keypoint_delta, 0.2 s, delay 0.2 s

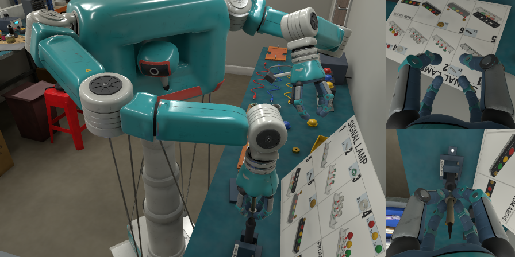R 127 521 479, -1 100 1, 55 1 -84, 12, tips 0 -13 123, 13 0 123, 0 12 122, -12 0 123. L 293 390 674, 19 88 -44, -57 46 68, 40, tips 0 27 123, 26 0 123, 0 -26 123, -26 0 123. Base. Camera 1489, 0 54 84, 100 1 0

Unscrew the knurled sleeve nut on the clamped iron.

R500500500495500506504500495t500496500i504500499m500504500r496500500 L500500500498502503503498497t500500500i500500500m500500500r500500500 B500500500
